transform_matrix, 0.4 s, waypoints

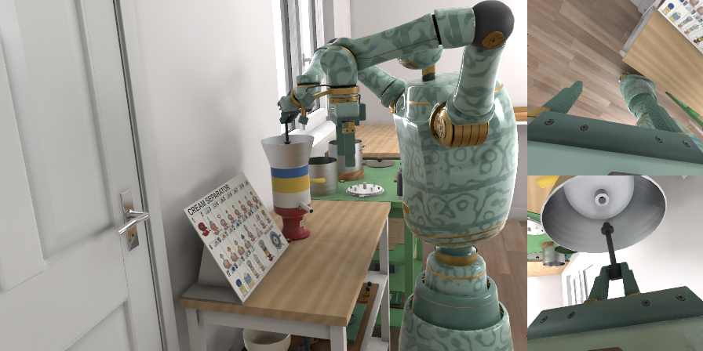R 494 -261 428, 34 -73 -59, 91 42 0, 22. L 391 380 424, 0 0 -100, 0 -100 0, 110. Base. Camera 554 1473 662, 2 -97 -24, -100 0 -8
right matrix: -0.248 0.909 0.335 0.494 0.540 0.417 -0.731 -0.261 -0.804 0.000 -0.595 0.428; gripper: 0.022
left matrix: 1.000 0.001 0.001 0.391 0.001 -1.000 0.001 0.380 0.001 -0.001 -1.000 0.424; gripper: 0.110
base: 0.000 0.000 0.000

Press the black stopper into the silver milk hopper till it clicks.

right matrix: -0.250 0.909 0.334 0.493 0.542 0.418 -0.729 -0.260 -0.802 -0.001 -0.597 0.388; gripper: 0.000
left matrix: 1.000 0.001 0.000 0.391 0.001 -1.000 0.000 0.380 0.000 0.000 -1.000 0.424
base: 0.000 -0.001 0.000
